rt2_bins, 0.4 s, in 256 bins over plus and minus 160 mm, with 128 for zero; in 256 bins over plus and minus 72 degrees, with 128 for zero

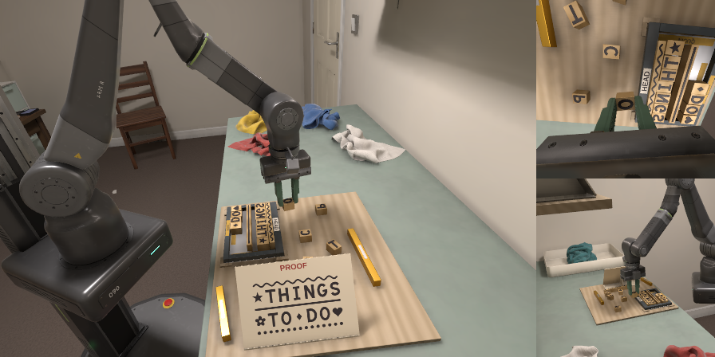R 457 257 84, 0 1 -100, -80 -60 -1, 28. Base. Camera 681 -294 519, -38 76 -53, 92 39 -9

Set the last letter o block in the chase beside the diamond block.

0 74 74 127 128 128 116 196 128 128 128
